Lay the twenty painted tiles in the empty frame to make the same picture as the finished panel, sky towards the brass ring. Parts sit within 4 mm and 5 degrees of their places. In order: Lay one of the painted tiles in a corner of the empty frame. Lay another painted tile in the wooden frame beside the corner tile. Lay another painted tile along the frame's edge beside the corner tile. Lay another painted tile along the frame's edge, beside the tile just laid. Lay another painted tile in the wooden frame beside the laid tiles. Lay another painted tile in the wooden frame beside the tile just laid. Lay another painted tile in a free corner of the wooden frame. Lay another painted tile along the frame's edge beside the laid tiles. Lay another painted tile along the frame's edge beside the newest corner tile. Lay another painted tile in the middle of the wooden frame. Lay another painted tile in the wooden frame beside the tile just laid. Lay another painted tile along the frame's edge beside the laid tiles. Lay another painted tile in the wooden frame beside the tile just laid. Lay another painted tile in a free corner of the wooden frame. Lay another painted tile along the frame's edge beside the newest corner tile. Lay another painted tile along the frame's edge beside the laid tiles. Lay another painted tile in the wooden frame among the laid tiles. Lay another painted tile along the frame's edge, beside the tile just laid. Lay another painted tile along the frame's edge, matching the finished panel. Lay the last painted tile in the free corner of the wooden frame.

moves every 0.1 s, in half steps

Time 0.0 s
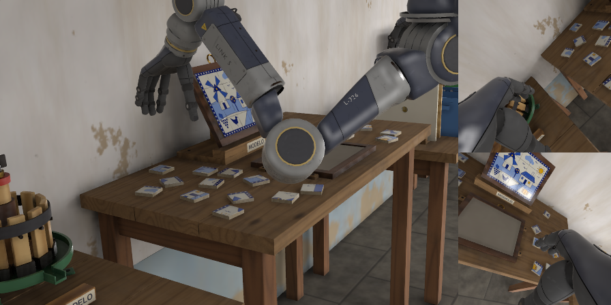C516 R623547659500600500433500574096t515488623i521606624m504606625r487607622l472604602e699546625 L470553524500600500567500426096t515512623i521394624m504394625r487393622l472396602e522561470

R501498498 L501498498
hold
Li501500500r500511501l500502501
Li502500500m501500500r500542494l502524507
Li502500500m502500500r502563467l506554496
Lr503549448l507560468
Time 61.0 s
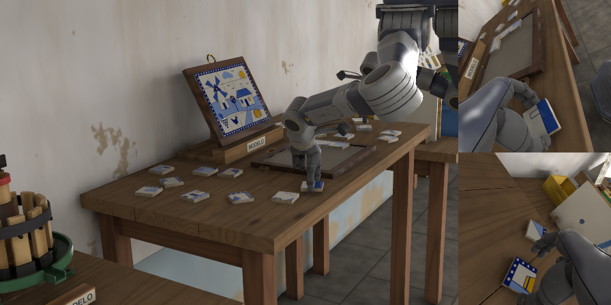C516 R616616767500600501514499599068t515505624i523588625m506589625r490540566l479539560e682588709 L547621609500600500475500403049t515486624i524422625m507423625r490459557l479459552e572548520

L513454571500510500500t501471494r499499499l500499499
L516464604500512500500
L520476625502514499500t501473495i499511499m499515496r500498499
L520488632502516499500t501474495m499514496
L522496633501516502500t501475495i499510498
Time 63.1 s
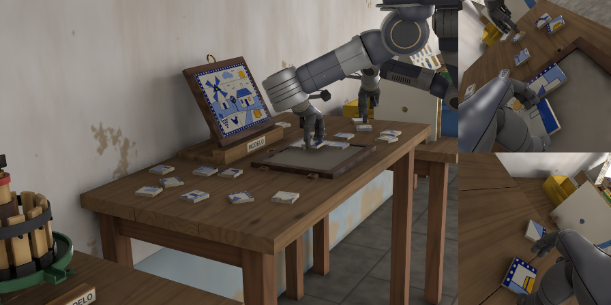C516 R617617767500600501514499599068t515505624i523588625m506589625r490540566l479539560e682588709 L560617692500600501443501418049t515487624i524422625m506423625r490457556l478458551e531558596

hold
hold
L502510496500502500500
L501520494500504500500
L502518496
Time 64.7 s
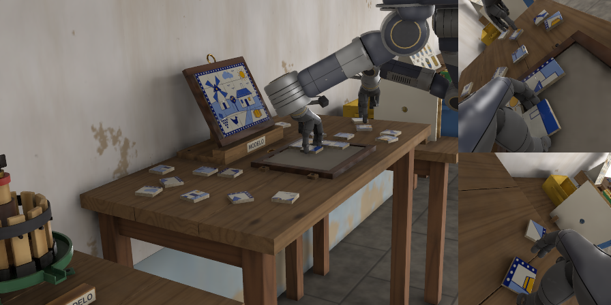C516 R617617767500600501514499599068t515505624i523588625m506589625r490540566l479539560e682588709 L559621693502600502442503418053t515489624i524421625m506421626r490457556l478458551e532560596

L499492493515502490500t500502500i500497500m500497500
L502490493522500485500t500504500i500496500m500496500
L507492499518498488500t500507500i500492500m500491500r500500503l500501501
L512494508511498494500t500505500r500501504l500502505e508512497
L515496519505500496500r500502507l500501504e502500516
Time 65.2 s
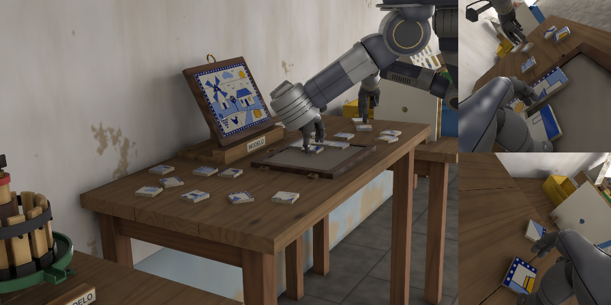C516 R617616767500600501514499599068t515505624i523588625m506589625r490540566l479539560e682588709 L561619694511598516444519420068t515496624i524412625m506412626r490458559l478460554e535567589

L515498526r499501504l500501503e501498527
L515500522r499499503l500500502e500498526
L510500513t500499500r500500502
L507500505t500498500r500500502l501500502
L503496500
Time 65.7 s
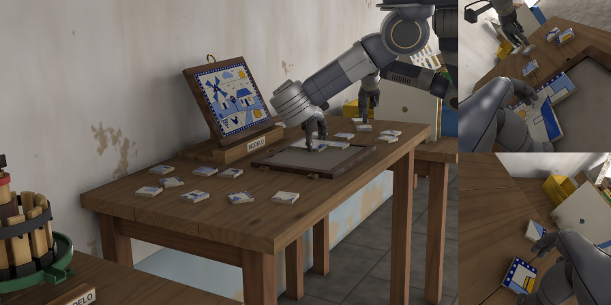C516 R617617767500600501514499599068t515505624i523588625m506589625r490540566l479539560e682588709 L563619698511598516444519420070t515497624i524412625m506411626r490459564l478460558e535567594

L499484496t500497500r500501501l501500502
L495470491500498500500r500501501
L485466481492494506500
L472470468483488511500r500500501
L453484450479478512500t500501500e473450473
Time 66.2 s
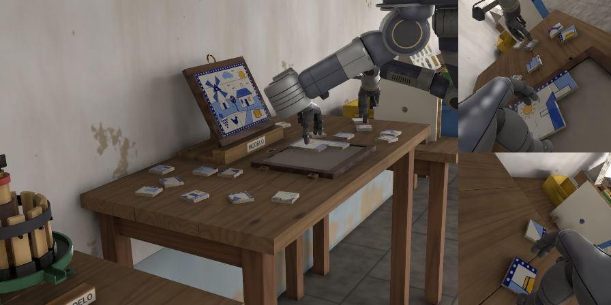C516 R617617767500600501514499599068t515505624i523588625m506589625r490540566l479539560e682588709 L558612693505600508449510415067t515494624i524412625m506411626r490460566l479460559e532561592

L434498433477470513500e477454455
L421500420476464511500l500501500e482456445
L414494415476460509500e488460440
L412494412484460505500e498470430
L411496410491462502500e508482420
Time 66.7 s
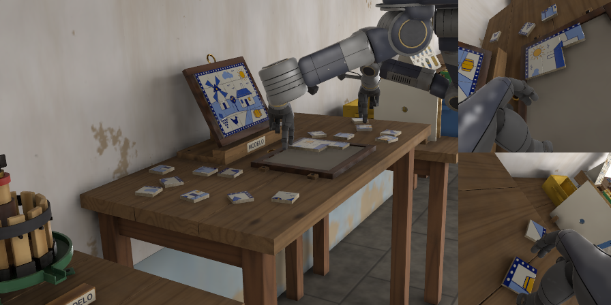C516 R617617767500600501514499599068t515505624i523588625m506589625r490540566l479539560e682588709 L534612670498599489483489402068t515495624i524412625m506411626r490460566l479461559e528549575

L410498408494462499500e515488419
L411498410496462501500e522494424
L411498410497460500500e525494429
L410498408500460500500e527494435
L410500408501462502500e530496441
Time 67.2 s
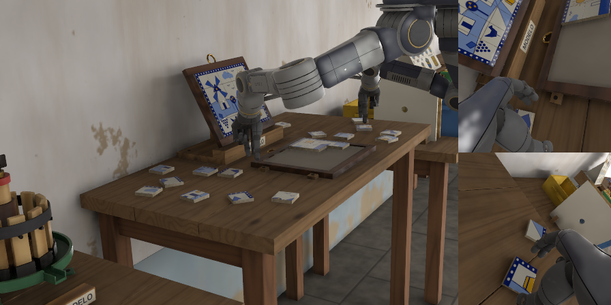C516 R617617767500600501514499599068t515505624i523588625m506589625r490540566l479539560e682588709 L509612644503599488521487403068t515495624i524412625m506411626r490460566l479461559e534547554

L410500408501462502500e530500448
L412500409504460502500e531504455
L412500409505460503500e530504461
L412502409507462505500e528506468
L414502410508462507500e526512475
